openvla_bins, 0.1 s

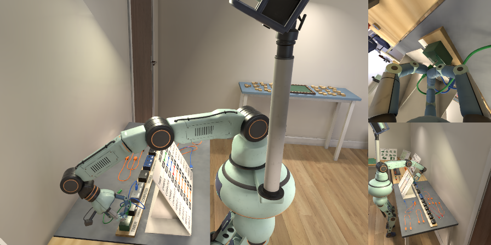R -227 365 1069, 68 63 38, -28 -25 93, 3, tips 0 -13 133, 3 2 126, -9 9 133. Base. Camera 843, 4 -91 -41

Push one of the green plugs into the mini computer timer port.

129 128 129 128 128 128 0 128 128 128 128 128 128 128 128 128 128 128 128
